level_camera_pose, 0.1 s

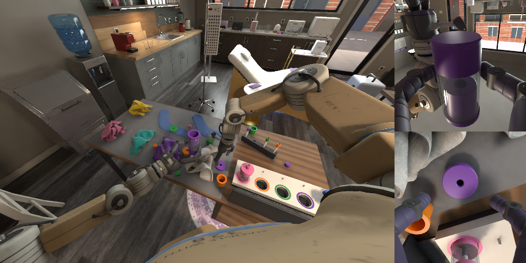R 139 590 384, 0 100 0, 73 0 68, 69, tips 0 -43 146, 0 43 146. L -11 432 346, 74 0 68, -68 0 74, 42, tips 0 27 145, 0 -31 146. Base. Head -22 46. Camera 1513, 1 71 70, 100 -1 0
R535647346500600500573500568069t500500500i500500500 L497608337574500568432500574042t500500500i500500500 B500500500 E500500

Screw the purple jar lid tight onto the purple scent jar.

R535651346500600500573500568069 L497608337574500568432500574027t500472488i500542482
